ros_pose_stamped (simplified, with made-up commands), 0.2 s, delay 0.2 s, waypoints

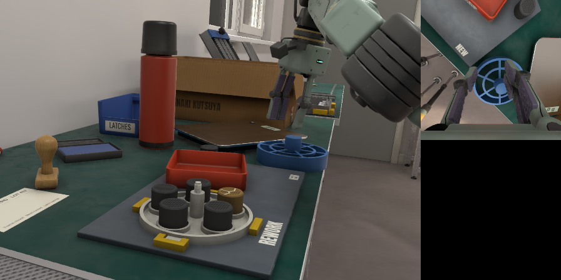R 587 37 117, 16 3 -99, 91 -38 14, 49. Camera 285 819 247, 51 -83 -23, -84 -54 6
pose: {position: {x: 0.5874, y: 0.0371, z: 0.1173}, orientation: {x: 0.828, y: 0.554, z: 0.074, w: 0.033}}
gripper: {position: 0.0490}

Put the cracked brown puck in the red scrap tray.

pose: {position: {x: 0.5799, y: 0.0825, z: 0.1171}, orientation: {x: 0.863, y: 0.490, z: 0.115, w: 0.038}}
gripper: {position: 0.0458}
